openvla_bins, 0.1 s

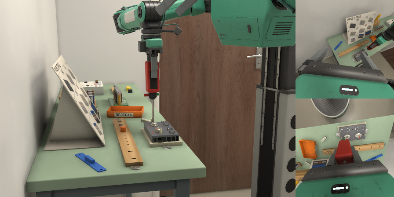R 16 -86 1218, 2 98 21, 22 20 -95, 42. L 59 -218 862, -67 57 47, 45 -19 87, 110. Base. Camera 388, -1 -98 -21

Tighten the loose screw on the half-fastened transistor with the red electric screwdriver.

128 125 124 128 128 128 73 128 128 128 128 128 128 255 128 128 128
